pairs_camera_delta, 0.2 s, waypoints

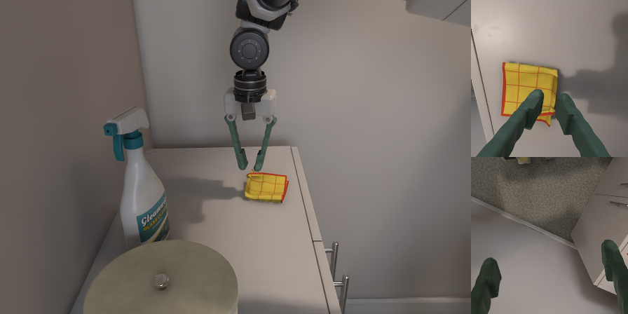R 465 -272 749, 3 88 47, -82 29 -49, 124. L 33 12 865, 3 88 47, -97 -9 22, 16. Camera 1298, -3 -88 -47

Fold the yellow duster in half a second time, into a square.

R: position x=+0 y=+0 z=+0 | L: position x=+2 y=-10 z=-6 rotation rx=-0.4 ry=+0.1 rz=-0.1
